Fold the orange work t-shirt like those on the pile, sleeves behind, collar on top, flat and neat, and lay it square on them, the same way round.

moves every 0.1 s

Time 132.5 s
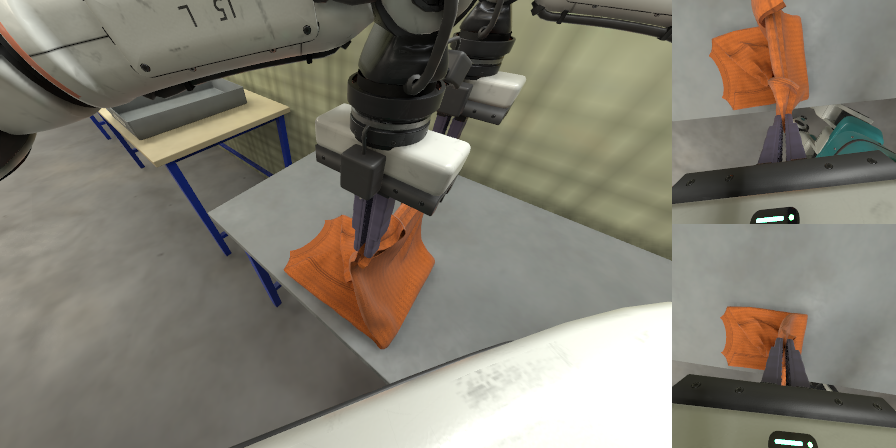C549 R543568334500600500577500437007e606508292 L509568293500600500577500437006e436513279 E483549

R500500498
L500500499
hold
hold
hold
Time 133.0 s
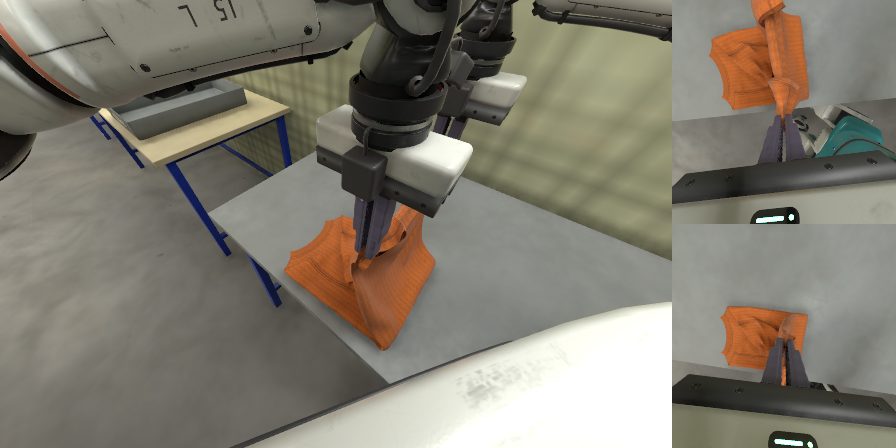C549 R543568333500600500577500437007e606508293 L509568293500600500577500436006e436513279 E483549

hold
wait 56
R496502503 L496502503
R491505507499500499500 L492505507499500499500
R486508512498500498500 L487508511498500498500
R484510514498501497500 L484510513497500497500
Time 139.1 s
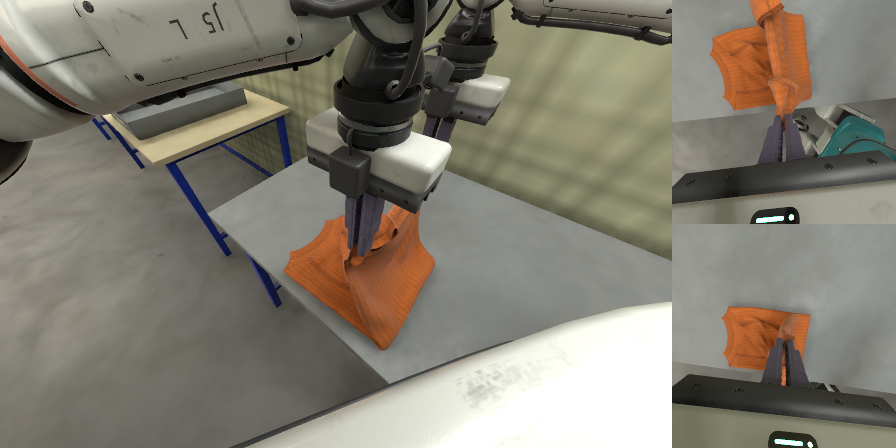C549 R539570336502600498577497437007e601507296 L506570295501600499577498436006e433515279 E483549

R483512514498501497500 L483512514497500497500
R483513514499500498500 L484513514498501498500
R484513514499500498500 L485513513498501498500
R485513513498501498500 L485514512498500497500
R486514512498501498500 L486515512498500497500
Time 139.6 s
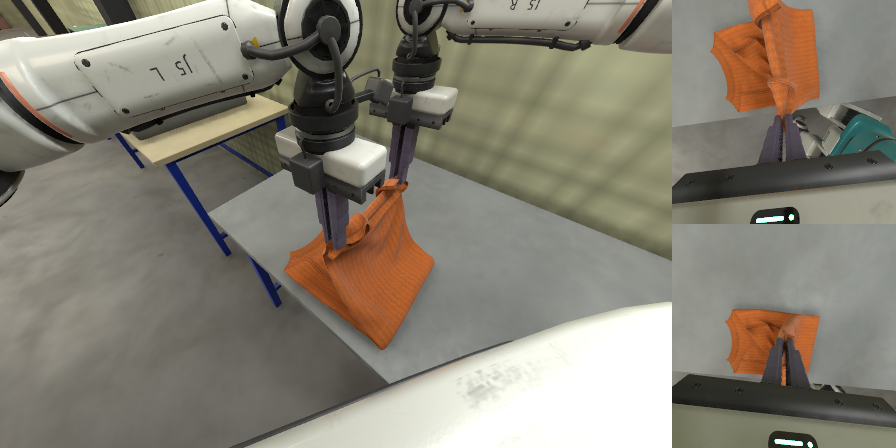C549 R531576343506600494577491436007e587507305 L498576302506600494576492436006e424522279 E483549

R486515512499500498500 L486515511498500498500
R487516511499500498500 L487515511498500498500
R488517510498500498500 L488516510498500498500
R488518510498500497500 L488518510498500498500
R488519510498500497500 L488519510498500497500
